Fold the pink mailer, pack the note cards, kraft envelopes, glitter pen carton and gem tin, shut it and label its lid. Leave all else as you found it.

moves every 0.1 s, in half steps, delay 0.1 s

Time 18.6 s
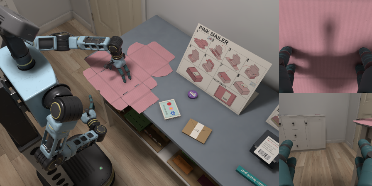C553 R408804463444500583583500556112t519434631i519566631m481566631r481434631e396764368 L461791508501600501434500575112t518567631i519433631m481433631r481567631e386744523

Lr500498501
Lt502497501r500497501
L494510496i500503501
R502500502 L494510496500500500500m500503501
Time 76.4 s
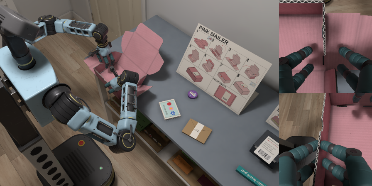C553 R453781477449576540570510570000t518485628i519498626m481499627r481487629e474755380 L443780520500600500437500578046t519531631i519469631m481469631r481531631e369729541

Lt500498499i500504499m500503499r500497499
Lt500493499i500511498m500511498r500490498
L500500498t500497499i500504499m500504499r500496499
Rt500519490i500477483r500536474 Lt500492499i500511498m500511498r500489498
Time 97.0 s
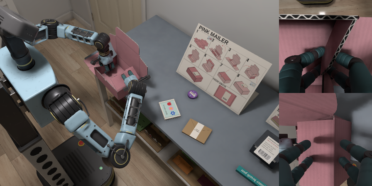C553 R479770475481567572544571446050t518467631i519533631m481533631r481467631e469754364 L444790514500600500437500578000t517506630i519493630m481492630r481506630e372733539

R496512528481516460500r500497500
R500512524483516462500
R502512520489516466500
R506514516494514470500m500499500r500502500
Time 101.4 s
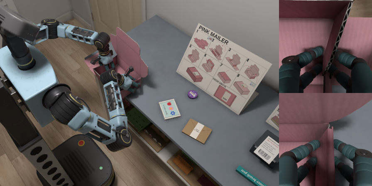C553 R484785481550577540563500422018t518484631i519518632m481518632r481476632e469760386 L444790514499600500437500578008t518512630i519488631m481487630r481511630e372733539

Rt500502499i500493498m500494498r500505499 Lr500503500
Rt500512494i500476490m500477491r500521492 Lr500501501
Rt500521488i500463479m500464480r500535482 Lt501499500i500502499m500502500r500498500
Rt500525485i500462474m500463475r500537478 Lt501495498i500508497m500507497r500492497
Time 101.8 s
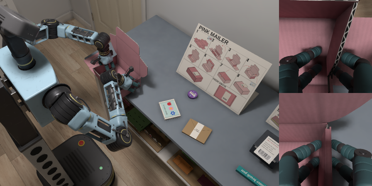C553 R484785481550577540563500422006t518488630i519511629m481510629r481486629e470760386 L444790514499600500437500578014t518516631i519485631m481485630r481515631e372733539

Ri500470480m500471481r500527484 Lt500491497i500514495m500513495r500486495
Lr500488495
Lt500496499i500506498m500505498r500494498
Lt500499500i500501500m500501500r500498499
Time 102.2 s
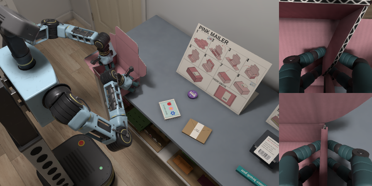C553 R484785481550577540563500422003t518489629i519508628m481508628r481489628e470760386 L444790514499600500437500578001t518510629i519494628m481492628r481509629e372733539

Lt500500501i500498501m500499501r500500501
Rt501521489i500472482m500473483r500525486 Lt500502501i500497501m500497501r500502501
R498502500504500494500t501517492i500477487m500479488r500519491 Li500497501m500497501r500502501
R496504502510500488500t500514493i500481490m500483491r500514493 Lm500498501
R494508502514500484500t500512494i500484492m500486493r500512495
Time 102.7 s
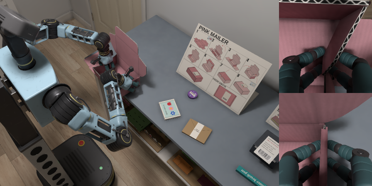C553 R484785481550576540563500422003t519489629i519508628m481508628r481488628e469760385 L444790514499600500437500578005t518512630i519491629m481490629r481510630e372733539

R494510502516500482500t500511495i500486493m500488494r500510496 Lt500501501i500496501m500497501r500502501
R496514500514500482500t500510496i500487494m500489495r500508497e476516480 Li500499501m500499501r500501501
R498516500512500484500i500487494m500490496r500507498e472518482 L500500500i500499501
R498522500t500509497m500488495r500509496e474518486 Lt500501500i500498501m500498501r500501500
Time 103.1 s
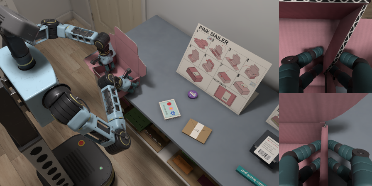C553 R484786482557568546563500422004t518489629i519509629m481509628r481488628e468761383 L444790514499600500437500578009t518513631i519488630m481488630r481512631e372733539

R500528502t500508497
R500530502506502492500m500489495r500509496 Li500498500r500502500
R500530502506502492500i500487494r500508497
hold
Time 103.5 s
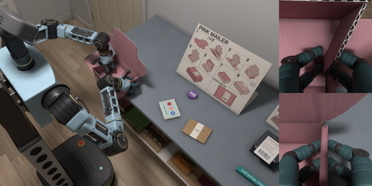C553 R484786482557567547563500423004t518489629i519509629m481509628r481488628e465762382 L444790514500600500437500578011t518514631i519487631m481487631r481513631e372733539

Ri500488494
hold
R500526500 Lm500499500
hold
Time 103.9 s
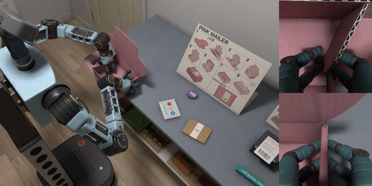C553 R484786482556568547564501423004t518489629i519510629m481509628r481488628e465762382 L444790514499600500437500578012t518514631i519486631m481487631r481514631e372733539

hold
R500518500502504494500t500510495i500484492m500485493r500512495
R500510500496504502500t500511495i500483491r500513494
R500500500492502508500t500504499i500494498m500495498r500505499
R498492498490502510500t500499500i500502500m500501500r500499500
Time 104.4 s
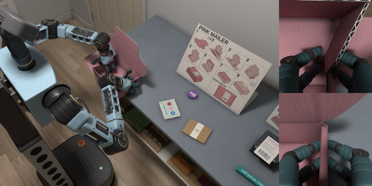C553 R484786482554571545563501422004t519489629i519509629m481509628r481488628e466763383 L444790514499600500437500578012t518514631i519486631m481486631r481515631e372733539

R498492498492502508500t500497500i500504500m500503500r500497500
R498492498t500495500i500505500m500505500r500495500
hold
Rt500496500i500504500m500503500r500498500
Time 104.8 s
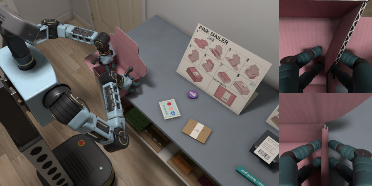C553 R484785482551576541563500422012t519485630i519513629m481513629r481485628e466763386 L444790515499600500437500578012t518514631i519486631m481486631r481515631e372733539

Rt500497501i500505501m500504501r500498501
Rt500502502i500499502m500500503r500500503
Rt500502501i500499501m500500502
Rt500504500i500497501m500498501r500502501
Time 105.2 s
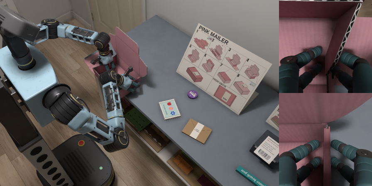C553 R484785482551575541562500422017t519483631i519516631m481516630r481482630e466763386 L444790515499600500437500578012t518514631i519486631m481486631r481515631e372733539

Rt500505500i500496500m500496500r500504500
Rt500505500i500496500m500496500r500505500
Rt500505500i500495500m500496500r500505500
Rt500505500i500501500m500501500r500505500 Lt500498500i500502500m500501500r500498500
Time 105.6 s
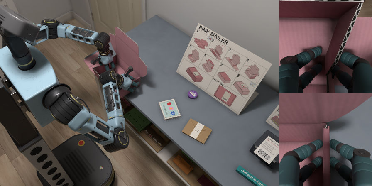C553 R484785482551575541562500422008t519488631i519513631m481513631r481486631e466763386 L444790514499600500437500578012t518515631i519486631m481486631r481515631e372733539

Rt500500499r500505500
Rt500499500r500505500 Lt500501500i500499500m500499500r500499500
Rr500503500 Lt500501500m500499500
Rt500511496i500483494m500484494r500514493
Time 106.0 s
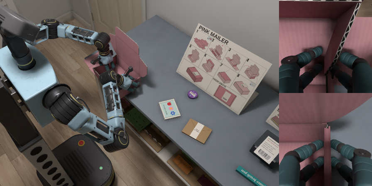C553 R484785482551575541562500422010t519489631i519515631m481515631r481490632e466763386 L444790514499600500437500578011t518514631i519487631m481486631r481514631e372733539

Rt500521489i500469483m500469483r500528482
Rt500526483i500461473m500461473r500536471 Lt500498500i500503500m500502500r500499500
Rt500525484 Li500503500
Rt500524485r500535473
